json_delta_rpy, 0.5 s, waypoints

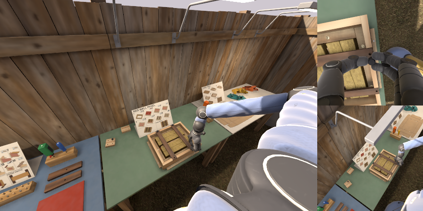R 449 -540 115, 0 0 -100, -97 23 0, 6, tips 0 -15 158, 15 13 159, -15 14 160. Base. Camera 131 -51 932, 71 -37 -60, -47 -88 0

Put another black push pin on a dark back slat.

{"arm": {"position": {"x": 3.9, "y": -2.8, "z": -13.5}, "grip": 0.00, "thumb": {"thumb_x": 0.0, "thumb_y": 4.5, "thumb_z": -2.1}, "index": {"index_x": 0.0, "index_y": -3.6, "index_z": -1.4}, "middle": {"middle_x": 0.0, "middle_y": -4.7, "middle_z": -2.5}}}
